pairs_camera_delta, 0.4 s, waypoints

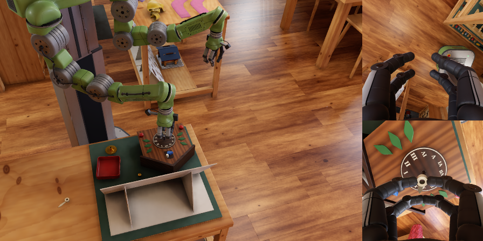R -65 63 1549, 0 70 72, 21 -70 68, 12, tips 18 -14 131, 18 14 130, -18 6 130, -18 -5 130. L 165 -313 1796, -3 69 72, -68 51 -53, 29, tips 18 23 146, 18 -22 147, -18 -22 147, -18 22 147. Base. Camera 1277, 3 -69 -72

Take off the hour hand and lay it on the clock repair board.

R: position x=-81 y=+8 z=-34 rotation rx=+0.3 ry=-10.1 rz=-9.8 grip=-12 thumb thumb_x=+0 thumb_y=+8 thumb_z=-4 index index_x=+0 index_y=-12 index_z=-6 middle middle_x=+0 middle_y=-11 middle_z=-6 ring ring_x=+0 ring_y=+11 ring_z=-7 | L: position x=-1 y=+0 z=+0 rotation rx=+0.0 ry=+0.1 rz=-0.1 grip=+1 thumb thumb_x=+0 thumb_y=-1 thumb_z=+0 index index_x=+0 index_y=+0 index_z=+0 middle middle_x=+0 middle_y=+0 middle_z=+0 ring ring_x=+0 ring_y=+0 ring_z=+0 | base forward=+0 left=+0 turn_left=+0.0
